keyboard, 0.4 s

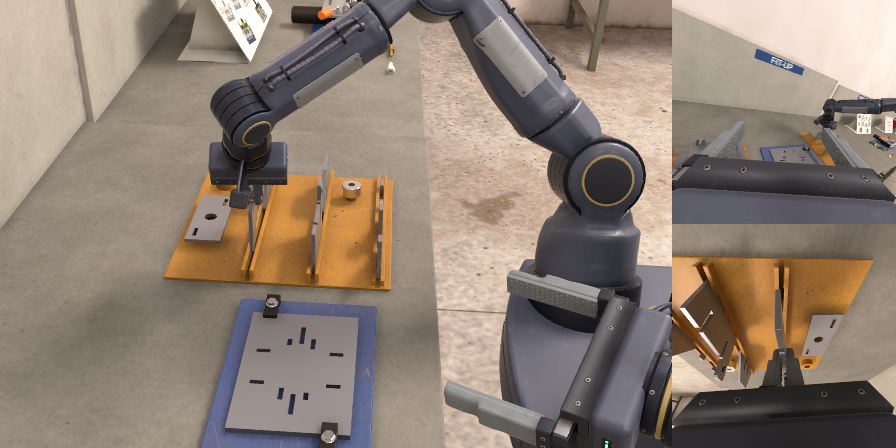R -120 637 1077, -2 86 50, -100 0 -3, 6. L 130 413 484, -84 7 54, 50 -26 82, 110. Base. Camera 736, 1 54 84, 100 -2 0

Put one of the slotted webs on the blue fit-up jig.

R> a3 r33 s7 q15 x6
